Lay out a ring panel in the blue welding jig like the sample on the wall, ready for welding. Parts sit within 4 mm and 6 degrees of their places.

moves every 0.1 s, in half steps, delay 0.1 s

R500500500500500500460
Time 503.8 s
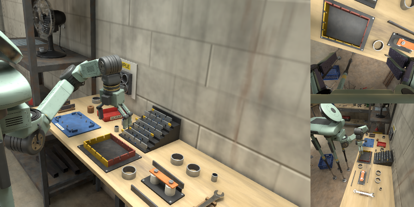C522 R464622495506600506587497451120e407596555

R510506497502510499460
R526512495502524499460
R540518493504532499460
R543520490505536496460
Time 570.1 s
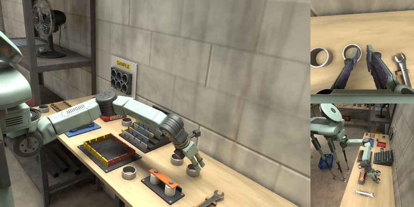C522 R553658483553581527554492416022e453614526

R504526505
R505532506
R505528504
R504522502
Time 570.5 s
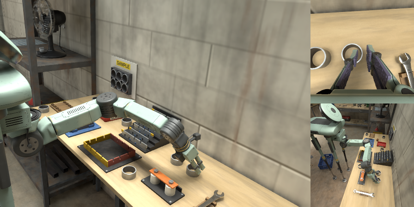C522 R554662484552581527554493416022e454617527

R501518502
R501510502
hold
hold
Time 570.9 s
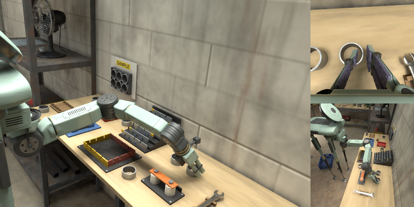C522 R554666484552581527554492416022e454618527

R500500500500500500478
hold
hold
hold
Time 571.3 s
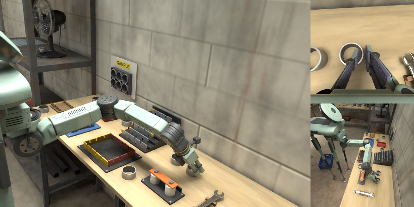C522 R554666484552581527554492416012e454618527

hold
hold
hold
hold
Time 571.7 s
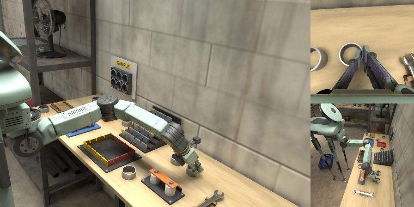C522 R554666484552581527554492416005e454618527

hold
hold
R497476502
R491452504
R469434516
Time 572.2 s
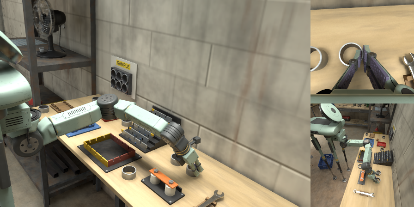C522 R554665484552581527554492416005e454618527

R447432530
R425442543500498500500
R413460550
R405474556e426486571
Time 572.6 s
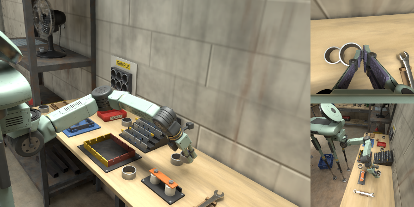C522 R544651490553581527555492417005e446610535

R403482557
R402486559
R399486558501498502500
R402490556
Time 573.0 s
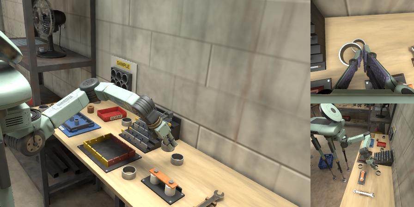C522 R523647502553580527555492417005e428608550

R402492556
R400494557500498503500
R399494558
R400496557
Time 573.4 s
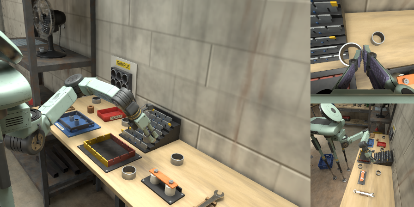C522 R502644514553580528556492417005e407608561

R400500557e388532531
R402500559501498502500
R402500559
R399500558
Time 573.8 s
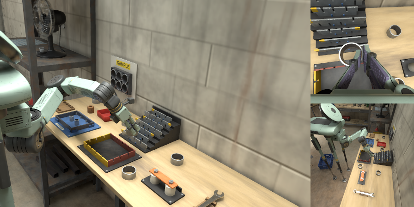C522 R481644526552581528556492418005e383614567

R400500557498498501500
R402502556
R402502556
R400504557e390570467
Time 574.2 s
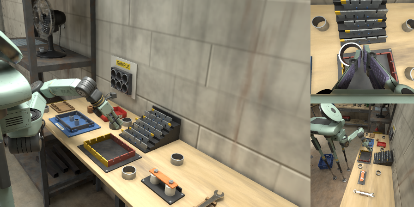C522 R460644538552581528557492418005e356624567

R400504557501498502500
R402508559
R400510557
R400510557500498500500
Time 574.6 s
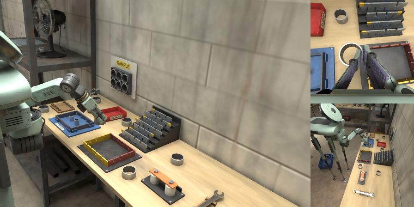C522 R439645550552581529557493418005e333640558

R402512556
R400514557
R402516556
R405516556500498503500
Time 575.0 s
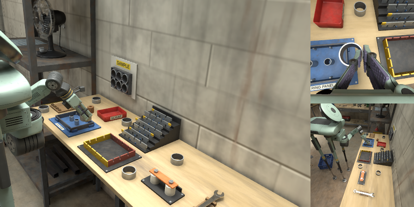C522 R418648563552580529558492419005e316656543

R408518554e449526428
R418526547e457520432
R430528540500498500500
R462518523
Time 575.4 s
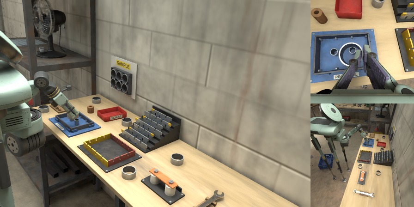C522 R398652574551581529558492419005e307664528

R488506507
hold
R500500500
hold
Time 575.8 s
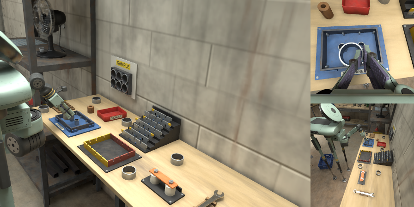C522 R393655577551581529559492419005e306667525

R501506502497500500500
R501512502
R500514500497500500500
R500512500
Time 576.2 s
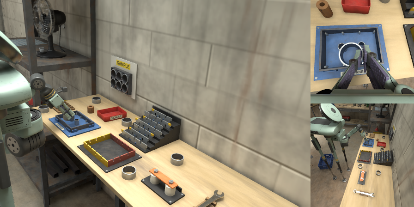C522 R393656577551581528559491420005e306668525

R500514500
R500516500
R500518500
R500518500
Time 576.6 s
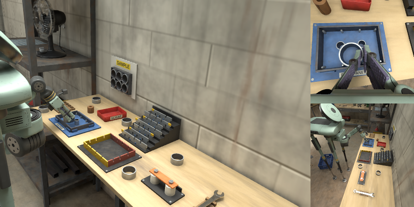C522 R393659577551581528559490420005e306671524

R500516500
R499514498
R499512498
R500508500
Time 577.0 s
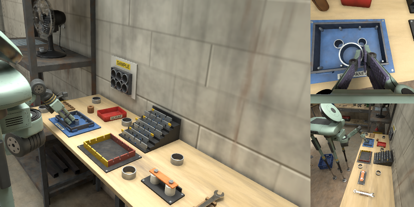C522 R393663577551581528559490420005e307674522

hold
hold
R500502500500500500510
R500502500500500500507
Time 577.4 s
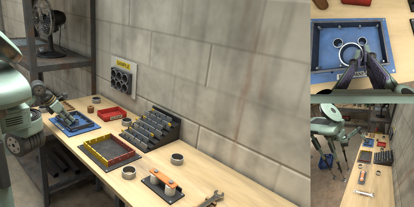C522 R393664577551581528559490420005e307675521

hold
hold
hold
hold
R500476500
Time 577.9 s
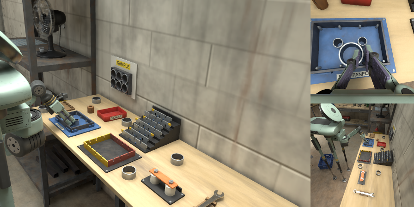C522 R393664577551581528559490420013e307675521

R495452504500498500509
R475438524500486500500
R454442545500474500500
R432456563501466502500
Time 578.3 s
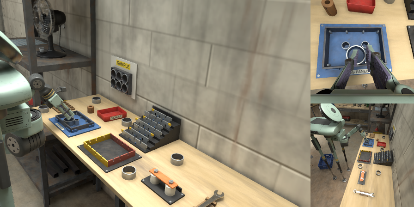C522 R390654581549581531564490424022e305668524

R421478571501464502500
R413490577501462502500
R413498577501462502500
R413500577502460503500
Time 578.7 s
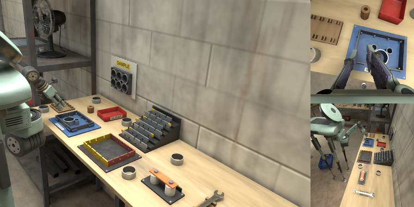C522 R373650596538582543582491443022e302661523

R416502575502462503500
R413510577501460502500
R418518571501462502500
R432536559502464503500
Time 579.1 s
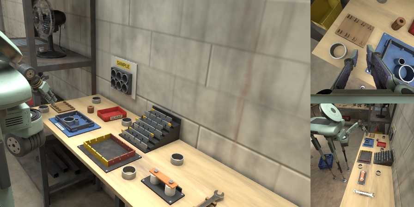C522 R355651612524582552595492469022e301658522

R451548542502472503500
R475536524501482502500
hold
hold
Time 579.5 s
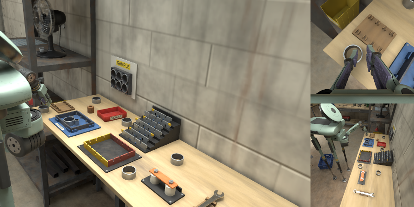C522 R346658620514582556599493485022e301660521

hold
R501514502
R501528504
R501532504
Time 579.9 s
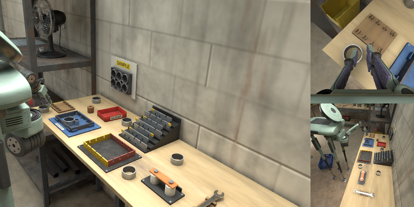C522 R346660620513582556599494485022e301660521

R502530503
R502524503
R501518502
hold
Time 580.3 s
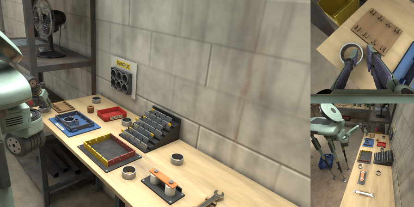C522 R347666621514582556599494485022e302664520

R500502500
R501500502500500500478
hold
R500500500
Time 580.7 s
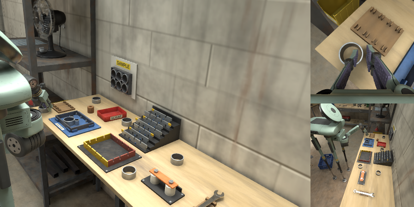C522 R347666621514582556599494485019e302665520

hold
hold
hold
hold
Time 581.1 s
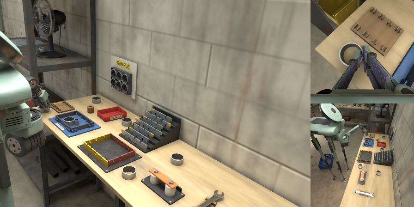C522 R347666621514582556599494485005e302665520

hold
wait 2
R500480500500496500500
R502460499500492500500
R508448497501480502500
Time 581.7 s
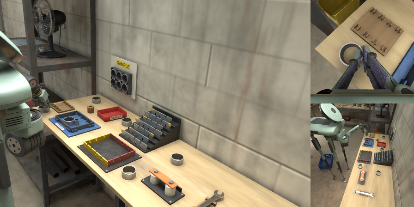C522 R347665621513582556599493486005e302664520

R514450492501470502500
R523456488500466500500
R531462482502464499500e508454527
R537470480500464500500e504438522
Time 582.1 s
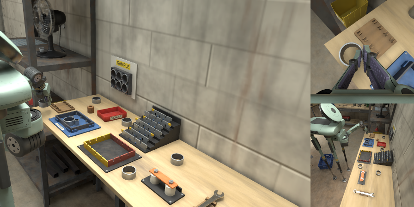C522 R350655619502582557600494506005e302656525

R542478476500464500500e503426520
R542486476500464500500e504422519
R545492476500466500500e516424525
R545492476500466500500e524424529
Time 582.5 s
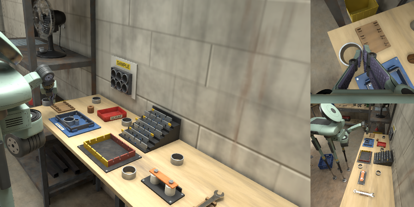C522 R358650614486582556594494532005e303641530

R545498474499464498500e526428528
R545500474499464498500e533432530
R546500475500464500500e538428531
R545502476500466500500e546430531
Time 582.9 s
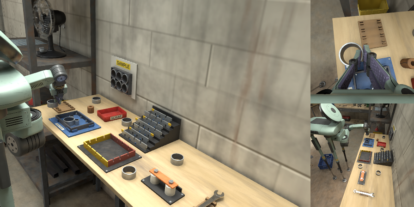C522 R368649609472582551583493556005e309625536

R545502474500464500500e551432532
R545506474500464500500e554438529
R544510475500464500500e558440527
R539520478500464500500e555454526
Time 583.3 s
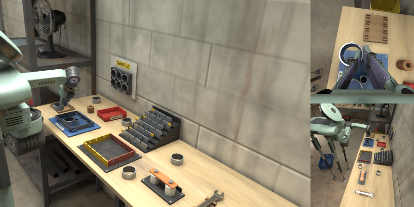C522 R377650603460581542565494576005e320611542

R531526482500466500500e549476528
R517518490500480500500
R506506495499494498500
hold
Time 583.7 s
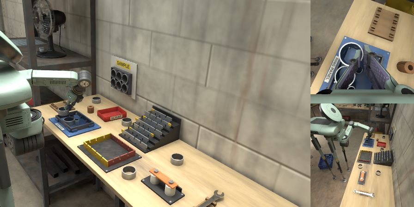C522 R384655600451581532547493588005e330605548

R500498500
R501500502
R500506500
R502514499499500498500
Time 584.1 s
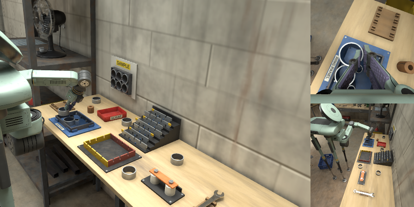C522 R384655600452582532547494588005e330605548

R502516499
R500514500
R500512500
R500514500
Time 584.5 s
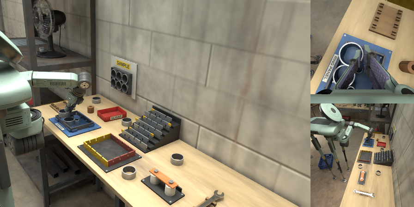C522 R384658600452582531546494588005e329607548

R500518500
R500520500
R500518500e500500500
R500514500e500490497
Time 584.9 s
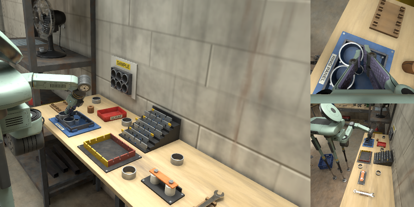C522 R384662600452582531546494588005e329609549

R500510500e501484494
R500508500e502482493
Re501488494
R502500499499500498500
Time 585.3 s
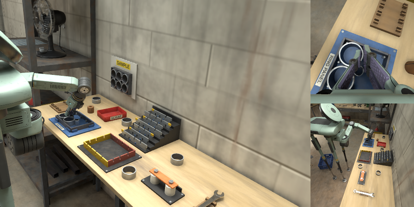C522 R384664600452582531546493588005e330606548

hold
hold
R500502500500500500510
R500502500500500500507
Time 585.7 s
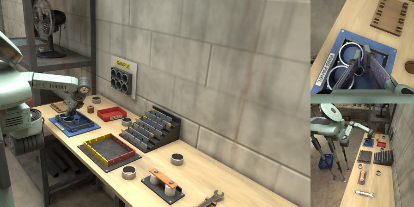C522 R384664600453582531546493588005e330605548

hold
hold
hold
hold
R500476500
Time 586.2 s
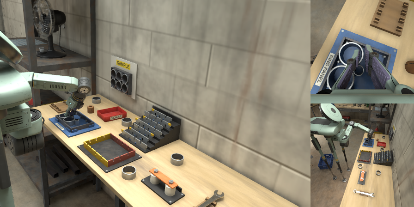C522 R384665600453582531546493588013e330606548

R501450504500502500509e499492496
R509430518500508500500e502500503
R517424540501516502500e513496508
R529436566501522502500
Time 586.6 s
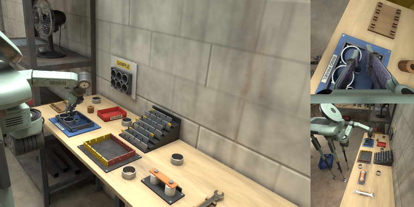C522 R385656601454583532549493587017e330605548

R537456587501524502500
R543478600501526502500
R545492604503526500500
R547498607503528500500e550526540
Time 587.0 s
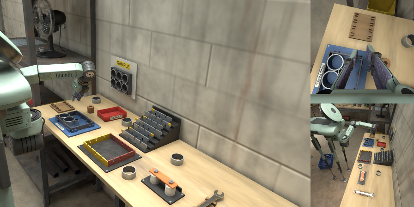C522 R392645618459582539563494578022e338603552

R547500607504528502500e552530539
R546504605504526502500
R547502607504526499500
R547502607504528499500
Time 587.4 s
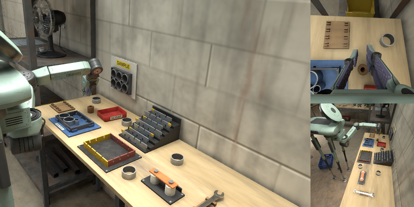C522 R402645641467582547576494565022e350608560

R546506605503528500500
R545520601503526500500
R542536593504526499500
R531554572506524501500
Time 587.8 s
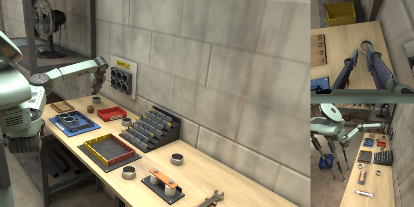C522 R412647662476582552587494549022e365613566

R518564544506520501500
R510546520504514499500
hold
hold
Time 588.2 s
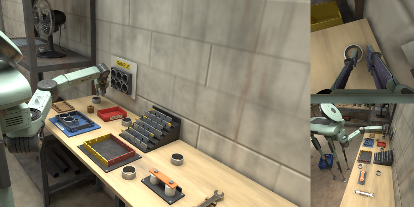C522 R417658673484580557593493536022e370620568

R500500500500500500500
hold
hold
R501514502
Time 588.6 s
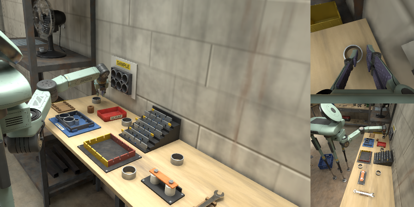C522 R417658673484580557593493536022e370620568

R499528506
R499534506
R498528504
R498522504
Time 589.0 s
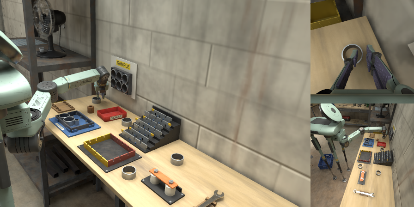C522 R417662674484580558593493536022e370623569

R498518504
hold
R500502500
hold
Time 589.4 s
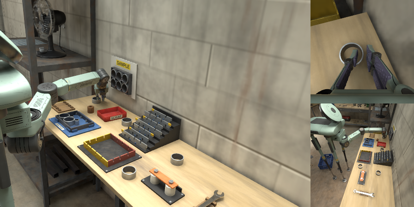C522 R416666675484580557593493536022e370624569

R500500500500500500478
hold
hold
hold
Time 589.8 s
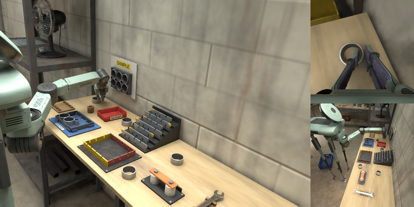C522 R416666675484580557593493536012e370624569

hold
hold
hold
hold
